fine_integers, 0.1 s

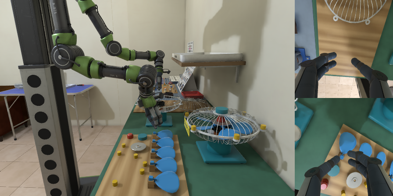R 444 -270 82, 27 -10 -96, 36 -91 19, 18, tips 0 -18 146, 12 17 146, -12 17 147. L 557 266 143, 0 0 -100, -18 -98 0, 36, tips 0 27 146, 12 -26 146, -12 -26 147. Base. Camera 335 -1019 407, 10 96 -25, 99 -11 -3
44379,-26968,8177,29095,5818,3684,1800,0,-1800,14560,1151,1707,14646,-1151,1714,14665,55716,26572,14295,31248,-2767,-56,3564,0,2691,14580,1152,-2613,14632,-1151,-2554,14671,0,0,0

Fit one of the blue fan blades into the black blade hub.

44462,-26958,8106,29080,5766,3722,1819,0,-1808,14556,1152,1742,14656,-1151,1776,14659,55714,26596,14292,31251,-2768,-57,3540,0,2736,14574,1151,-2540,14640,-1152,-2505,14650,2,-2,1
